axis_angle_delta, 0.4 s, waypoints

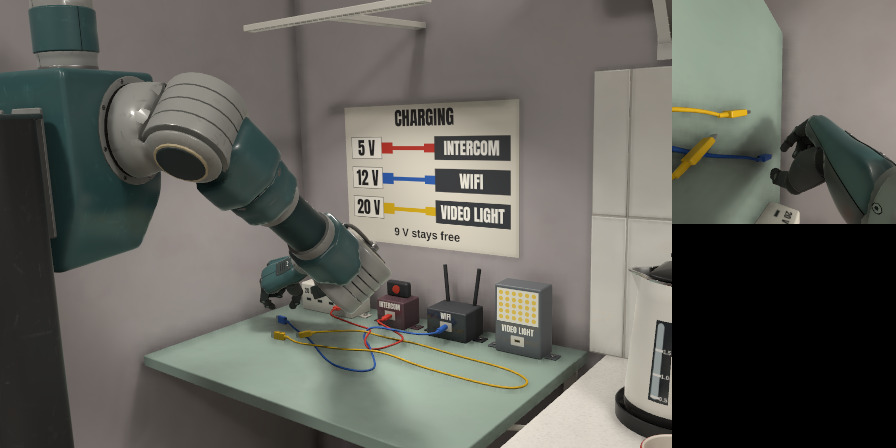R 656 32 46, 60 24 -77, -37 93 1, 16, tips 15 25 125, 15 69 125, 6 44 74, -10 40 66, -22 39 60. Base. Camera -595 -589 455, 92 36 -17, 35 -93 -5

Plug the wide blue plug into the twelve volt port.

position: 0.4 -0.2 -3.4; rotation: -0.11 -0.29 0.95 0.8; gripper: 1.6; thumb: 0.0 0.0 0.0; index: -0.1 0.1 0.0; middle: -0.1 0.0 0.0; ring: 0.0 0.0 -0.1; little: 0.0 0.0 0.0
base: 0.0 0.0 0.0
